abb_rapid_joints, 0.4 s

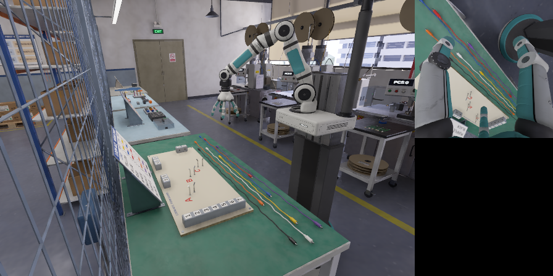R joints 42 16 113 0 51 -132, 409 -318 1074, 0 0 -100, 0 100 0, 158, tips 0 -90 147, 85 -28 147, 53 73 147, -53 73 147, -85 -28 147. Torso joints 757. Base. Camera 1023 979 1443, -32 -88 -36, -93 36 -4
MoveAbsJ [42.3,16.1,113.3,0.0,50.5,-132.3], vmax, fine, tool0;
g_MoveTo 158.1;
Set_thumb [0.0,-89.8,146.7];
Set_index [85.5,-27.9,146.7];
Set_middle [52.8,72.8,146.7];
Set_ring [-52.8,72.7,146.7];
Set_little [-85.5,-27.9,146.7];
Set_torso [757.1];
Set_base [0.0,0.0,0.0];

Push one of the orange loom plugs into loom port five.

Set_base [92.3,-25.3,1.3];
